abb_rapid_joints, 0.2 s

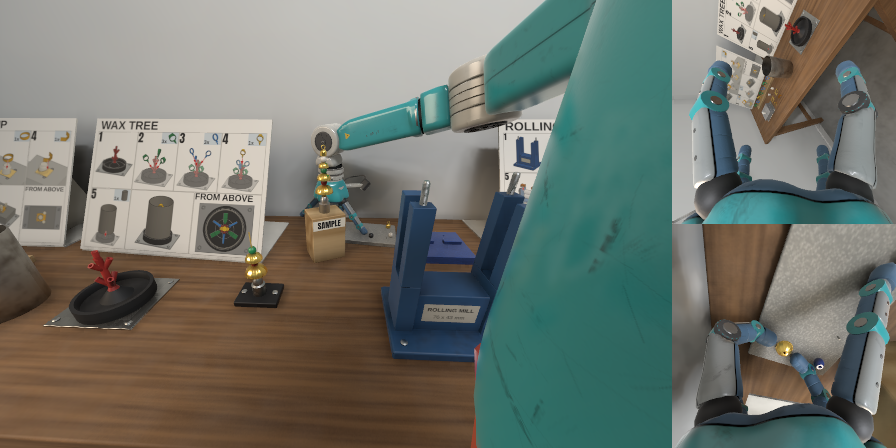R joints 43 66 -52 72 -100 75 97, 479 -508 9, 0 0 -100, -9 100 0, 25, tips 0 -19 111, 94 0 110, 0 19 111, -96 0 109. L joints 20 86 0 144 -99 51 -92, 387 241 323, 62 -54 -57, -78 -49 -38, 126, tips 0 73 123, 73 0 123, 0 -73 123, -73 0 123. Torso joints 443. Base. Head -53 26. Camera 132 -73 287, 55 -71 -44, -79 -61 0
T_ROB_R: MoveAbsJ [43.1,66.2,-52.5,71.8,-100.2,74.8,96.5], vmax, fine, tool0;
T_ROB_R: g_MoveTo 24.6;
T_ROB_R: Set_thumb [0.0,-19.2,111.3];
T_ROB_R: Set_index [94.3,0.0,110.3];
T_ROB_R: Set_middle [0.0,18.8,111.2];
T_ROB_R: Set_ring [-96.1,0.0,108.7];
T_ROB_L: MoveAbsJ [19.8,86.4,0.3,143.8,-98.7,51.4,-91.5], vmax, fine, tool0;
T_ROB_L: g_MoveTo 126.1;
T_ROB_L: Set_thumb [0.0,72.7,123.1];
T_ROB_L: Set_index [72.8,0.0,123.1];
T_ROB_L: Set_middle [0.0,-72.8,123.1];
T_ROB_L: Set_ring [-72.8,0.0,123.1];
Set_torso [443.3];
Set_base [0.0,0.0,0.0];
Set_head [-52.6,26.0];

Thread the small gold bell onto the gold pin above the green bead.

T_ROB_R: MoveAbsJ [43.1,65.9,-52.6,71.5,-100.4,74.6,96.5], vmax, fine, tool0;
T_ROB_R: g_MoveTo 24.4;
T_ROB_R: Set_thumb [0.0,-19.4,111.5];
T_ROB_R: Set_index [96.6,0.0,107.9];
T_ROB_R: Set_middle [0.0,19.0,111.1];
T_ROB_R: Set_ring [-95.3,0.0,109.4];
T_ROB_L: MoveAbsJ [20.0,86.3,0.1,143.7,-98.7,51.4,-91.5], vmax, fine, tool0;
